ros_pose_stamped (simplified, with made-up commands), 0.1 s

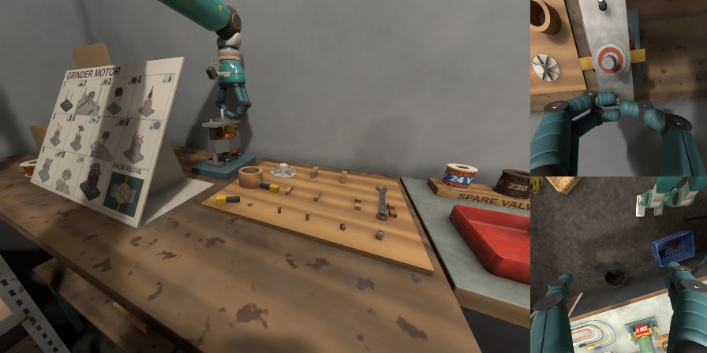R 304 -357 195, 0 0 -100, 0 100 0, 126, tips 0 -75 146, 12 74 147, -12 74 147. L 532 551 142, 0 -1 -100, -17 99 -1, 0, tips 0 10 130, 12 -11 132, -12 -4 129. Base. Head 44 23. Camera 174 65 198, 66 65 -38, 70 -71 0
right_pose: {position: {x: 0.3039, y: -0.3573, z: 0.1952}, orientation: {x: -0.001, y: 1.000, z: 0.000, w: 0.001}}
right_gripper: {position: 0.1261}
right_thumb: {thumb_x: 0.0000, thumb_y: -0.0749, thumb_z: 0.1456}
right_index: {index_x: 0.0115, index_y: 0.0736, index_z: 0.1467}
right_middle: {middle_x: -0.0115, middle_y: 0.0736, middle_z: 0.1467}
left_pose: {position: {x: 0.5319, y: 0.5512, z: 0.1416}, orientation: {x: -0.085, y: 0.996, z: -0.003, w: 0.001}}
left_gripper: {position: 0.0005}
left_thumb: {thumb_x: 0.0000, thumb_y: 0.0101, thumb_z: 0.1299}
left_index: {index_x: 0.0115, index_y: -0.0108, index_z: 0.1318}
left_middle: {middle_x: -0.0115, middle_y: -0.0041, middle_z: 0.1292}
base: {forward: 0.0000, left: 0.0000, turn_left: 0.000}
head: {pan: 0.775, tilt: 0.395}

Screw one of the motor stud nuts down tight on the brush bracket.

right_pose: {position: {x: 0.3040, y: -0.3573, z: 0.1951}, orientation: {x: -0.001, y: 1.000, z: 0.000, w: 0.001}}
left_pose: {position: {x: 0.5312, y: 0.5533, z: 0.1416}, orientation: {x: -0.319, y: 0.948, z: -0.003, w: 0.002}}
left_gripper: {position: 0.0051}
left_thumb: {thumb_x: 0.0000, thumb_y: 0.0131, thumb_z: 0.1310}
left_index: {index_x: 0.0115, index_y: -0.0128, index_z: 0.1318}
left_middle: {middle_x: -0.0115, middle_y: -0.0081, middle_z: 0.1302}
base: {forward: 0.0001, left: 0.0000, turn_left: 0.000}
